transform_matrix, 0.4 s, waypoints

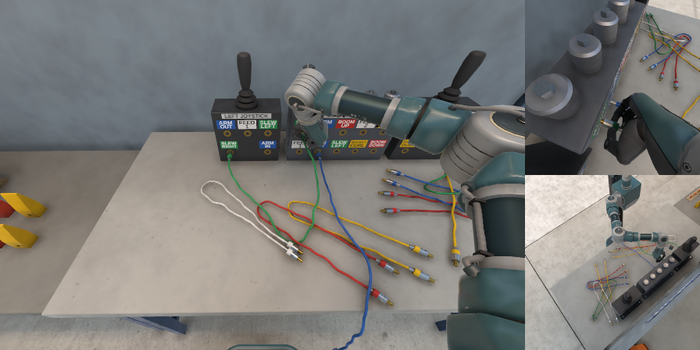R 663 -130 116, 40 34 -85, 0 -93 -37, 2, tips 17 34 106, 18 58 108, 7 45 63, -10 43 56, -22 42 51. Base. Head 0 47. Camera 132 -4 521, 68 0 -73, 0 -100 0
matrix: 0.918 0.004 0.397 0.663 -0.144 -0.929 0.342 -0.130 0.370 -0.371 -0.852 0.116; gripper: 0.002; thumb: 0.017 0.034 0.106; index: 0.018 0.058 0.108; middle: 0.007 0.045 0.063; ring: -0.010 0.043 0.056; little: -0.022 0.042 0.051
base: 0.000 0.000 0.000
head: -0.001 0.821

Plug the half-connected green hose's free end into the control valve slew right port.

matrix: 0.915 0.010 0.403 0.682 -0.142 -0.928 0.346 -0.123 0.377 -0.374 -0.847 0.120; gripper: 0.000; thumb: 0.022 0.061 0.087; index: 0.025 0.032 0.086
base: 0.000 0.000 -0.001
